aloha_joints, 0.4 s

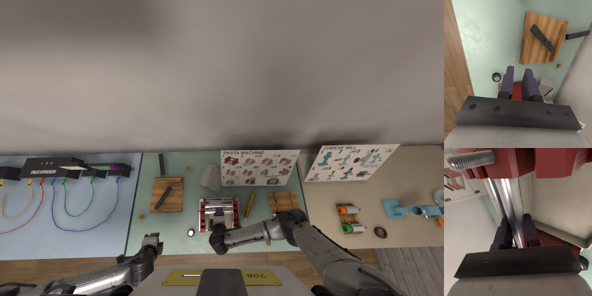R joints 18 11 -111 87 -27 -85 23, 182 15 990, 67 2 -74, -74 -3 -67, 24. L joints -24 62 -65 131 -24 -77 -5, 77 305 1105, 32 21 -92, 95 -5 32, 18. Torso joints 752. Base. Head 0 69. Camera 216 0 1876, 36 0 -93, 0 -100 0
[-0.424, 1.078, -1.135, 2.293, -0.411, -1.342, -0.082, 0.19, 0.307, 0.191, -1.929, 1.521, -0.475, -1.491, 0.401, 0.26, 0.752, 0.000, 0.000, 0.000, 0.002, 1.200]

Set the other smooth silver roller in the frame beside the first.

[-0.425, 1.078, -1.135, 2.294, -0.412, -1.343, -0.082, 0.19, 0.308, 0.195, -1.928, 1.524, -0.469, -1.487, 0.399, 0.42, 0.752, 0.000, 0.000, 0.000, 0.005, 1.200]
